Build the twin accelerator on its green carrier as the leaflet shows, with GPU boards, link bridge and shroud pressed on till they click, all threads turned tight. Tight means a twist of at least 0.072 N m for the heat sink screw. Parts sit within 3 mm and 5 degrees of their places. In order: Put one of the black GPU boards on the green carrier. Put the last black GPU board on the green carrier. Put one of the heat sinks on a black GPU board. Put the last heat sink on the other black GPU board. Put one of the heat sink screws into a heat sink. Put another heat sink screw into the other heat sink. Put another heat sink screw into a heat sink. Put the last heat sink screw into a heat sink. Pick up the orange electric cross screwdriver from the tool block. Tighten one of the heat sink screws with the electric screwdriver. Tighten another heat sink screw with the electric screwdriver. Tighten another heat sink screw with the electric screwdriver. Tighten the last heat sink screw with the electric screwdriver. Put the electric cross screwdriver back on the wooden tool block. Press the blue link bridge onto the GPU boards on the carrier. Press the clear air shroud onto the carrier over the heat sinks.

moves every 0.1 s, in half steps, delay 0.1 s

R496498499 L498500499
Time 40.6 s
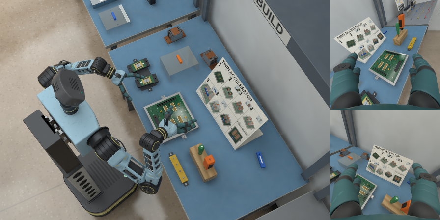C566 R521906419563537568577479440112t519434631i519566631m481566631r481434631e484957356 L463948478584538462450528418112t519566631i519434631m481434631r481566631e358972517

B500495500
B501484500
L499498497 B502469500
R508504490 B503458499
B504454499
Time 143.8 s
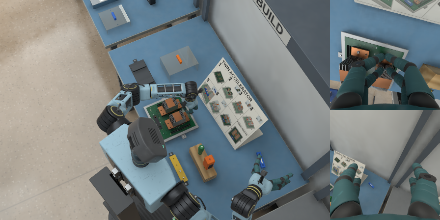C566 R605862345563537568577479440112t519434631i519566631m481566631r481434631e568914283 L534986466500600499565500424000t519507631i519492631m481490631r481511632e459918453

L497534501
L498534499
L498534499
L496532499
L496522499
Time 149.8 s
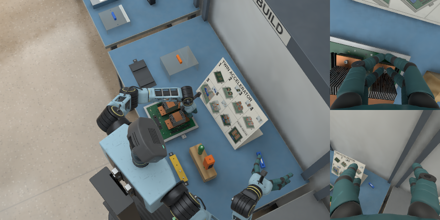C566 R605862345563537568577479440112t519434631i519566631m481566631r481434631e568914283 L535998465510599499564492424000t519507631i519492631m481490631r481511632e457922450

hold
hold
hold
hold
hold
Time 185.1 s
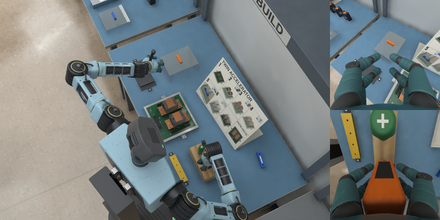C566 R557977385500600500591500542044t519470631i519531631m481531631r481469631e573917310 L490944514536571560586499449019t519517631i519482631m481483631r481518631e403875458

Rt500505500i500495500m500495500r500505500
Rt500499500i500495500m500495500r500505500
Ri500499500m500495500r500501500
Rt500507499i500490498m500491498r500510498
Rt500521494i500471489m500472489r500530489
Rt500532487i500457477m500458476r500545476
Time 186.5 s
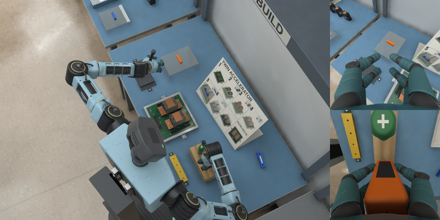C566 R557975385500600500591500542035t519474630i519526631m481524630r481476631e574917310 L491944514536571560586499449019t519517631i519482631m481483631r481518631e403875458

R501406498t500527489i500459478m500461479r500538480e514482508
R503384497t500530486i500455474m500458475r500542476
R522374493t499533484i500452470m500455471r500545472e531456508
R547380490500502500500m500455471e539438500
R586410484t499532485
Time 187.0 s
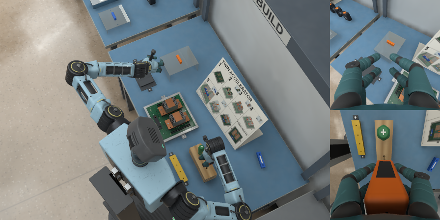C566 R558955384501600501591499542035t519475630i519526631m481523630r481476631e579910311 L490944514536571560586499449019t519517631i519482631m481483631r481518631e403875458

R616444478499504502500
R637472474499506502500
R646484471500506500500
R648488472501506498500
R644490472501506498500
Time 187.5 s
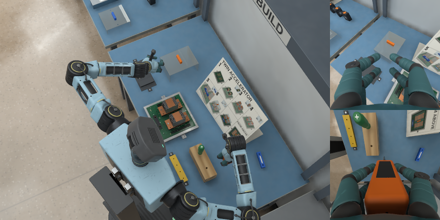C566 R583945380499600500592501539035t519475630i519526631m481523630r481477631e583901304 L491944514536571560586499449019t519517631i519482631m481483631r481518631e403875458

R634490475
R620492478501504498500
R593492480
R563494486501502498500
R533494491
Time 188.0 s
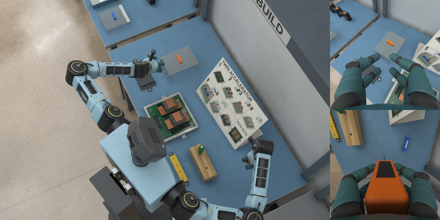C566 R609944376499600500593501536035t519475630i519526631m481524630r481477631e584897304 L491944514536571560586499449019t519517631i519482631m481483631r481518631e403875458

hold
R503496497
hold
hold
hold
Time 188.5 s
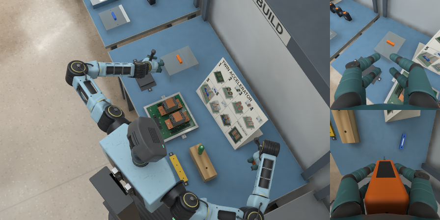C566 R612944376500600501593500536035t519475630i519526631m481523630r481477631e585896304 L491944514536571560586499449019t519517631i519482631m481483631r481518631e403875458

B499502503
B498509513
B495519528
B493528542
B490536554
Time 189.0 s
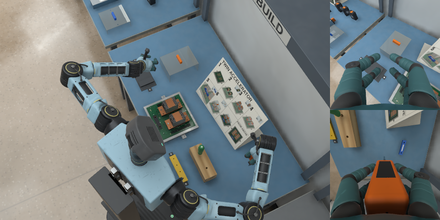C566 R605945389499600501591500542035t519475630i519526631m481523630r481477631e581896317 L474944518531571563590500455019t519517631i519482631m481483631r481518631e389875457

B488542564
B486547570
B485549574
B485549574
B485546571
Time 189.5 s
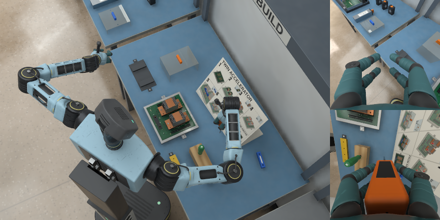C566 R565944436500600500577500564035t519475630i519526631m481523630r481477631e563896359 L406944527515571569598499480019t519517631i519482631m481483631r481518631e341875445

B487542565
B489537556
B492530545
B494521531
B497511516
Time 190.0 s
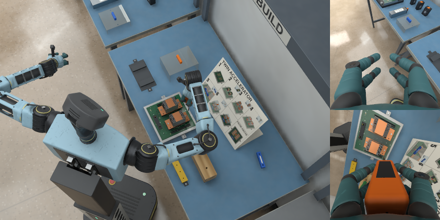C566 R530944462500600500563500577035t519475630i519526631m481523630r481477631e543896386 L356945521502571570600499498019t519517631i519482631m481483631r481518631e309875429

L509496495
hold
hold
hold
hold
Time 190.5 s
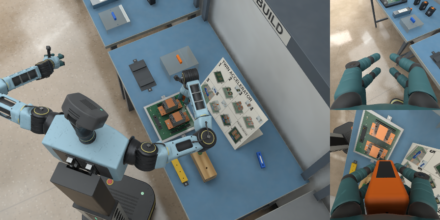C566 R530944463499600500563500578035t519475630i519526631m481523630r481477631e542896387 L356944521501571570600500499019t519517631i519482631m481483631r481518631e308875428

hold
hold
hold
hold
R503514498
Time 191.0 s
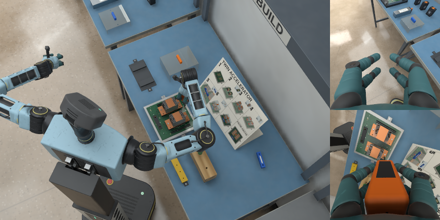C566 R529944463500600500563500578035t519475630i519526631m481523630r481477631e542896387 L355944521501571570600499499019t519517631i519482631m481483631r481518631e308875428

R500530500
R500556500
R500574500
R500580497
R500572497500498500500i500452469
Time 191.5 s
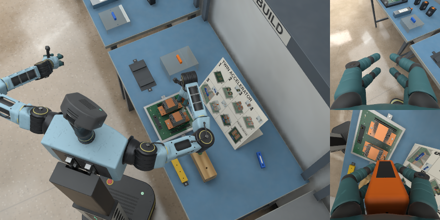C566 R529956464499600500563500578035t519475630i519526631m481523630r481477631e540900387 L355944521501571570600499499019t519517631i519482631m481483631r481518631e308875428

R500548497
hold
hold
hold
hold
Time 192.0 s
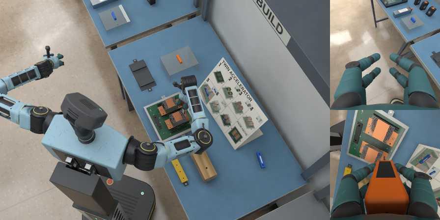C566 R529962463500600500562500578035t519475630i519526631m481523630r481477631e539902387 L355944521501571570600499499019t519517631i519482631m481483631r481518631e308875428

hold
hold
hold
hold
hold
R498496497
hold
hold
R500496497
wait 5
R507504492
R513512487
